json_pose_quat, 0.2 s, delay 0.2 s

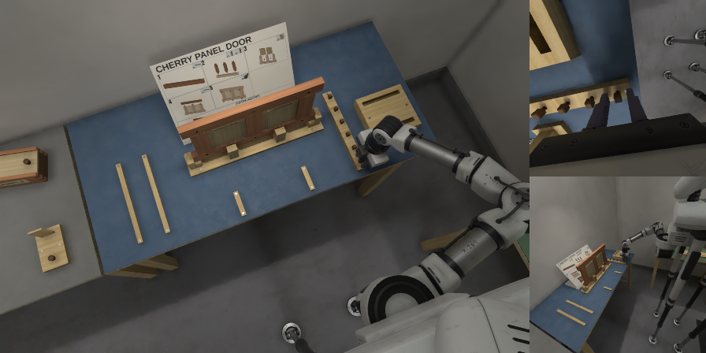R 636 -209 46, 0 9 -100, -100 -1 0, 30. Base. Camera 371 227 1228, 26 -10 -96, -35 -94 0
{"arm": {"position": [0.636, -0.209, 0.046], "rotation": [0.030, -0.709, 0.704, 0.030], "gripper": 0.030}, "base": [0.000, 0.000, 0.000]}

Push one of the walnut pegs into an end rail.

{"arm": {"position": [0.636, -0.209, 0.045], "gripper": 0.000}}
